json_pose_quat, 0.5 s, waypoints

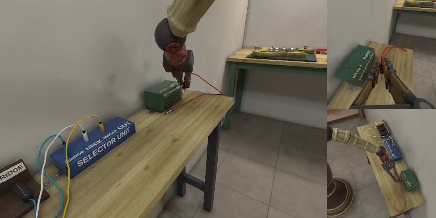R 593 -560 135, 4 -74 -68, -100 -7 1, 13. Base. Camera 439 109 360, 31 -84 -45, -94 -32 -6
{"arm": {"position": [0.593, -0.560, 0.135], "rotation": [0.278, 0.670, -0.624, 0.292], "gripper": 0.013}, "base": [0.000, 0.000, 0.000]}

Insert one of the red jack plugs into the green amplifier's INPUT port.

{"arm": {"position": [0.657, -0.609, 0.169], "rotation": [0.342, 0.663, -0.454, 0.488], "gripper": 0.000}}
